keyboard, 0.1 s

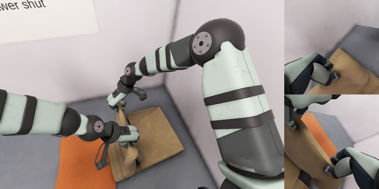R -101 508 350, 7 100 2, -93 7 -37, 2, tips 13 26 104, 18 42 105, 4 40 106, -11 40 103. L -41 509 198, -1 100 0, -93 -1 -37, 2, tips 12 -23 104, 18 -38 104, 4 -38 106, -11 -39 103. Base. Head -17 49. Camera 1524, 0 75 66, 100 0 0

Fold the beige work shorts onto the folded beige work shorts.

R> d8 f4 w3 i1 l1 x2 L> d9 f4 w4 x2
